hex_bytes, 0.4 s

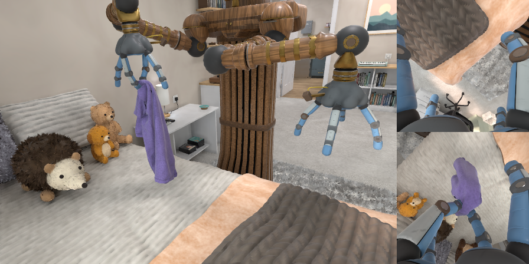R -233 149 891, 0 100 0, -47 0 -89, 1, tips 0 -8 180, 116 0 177, 5 12 180, -115 0 177. L 408 319 675, 0 100 0, -81 0 59, 195, tips 0 110 179, 143 0 160, 0 -110 179, -145 0 158. Base. Camera 618, -3 37 93, 100 7 0

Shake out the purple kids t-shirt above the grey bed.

7F980C7FC8087FA60EFFF8008008008008008008008008008008008008218B47ED7668FA8A41DD8007458038008008008008BD804800800800800800800
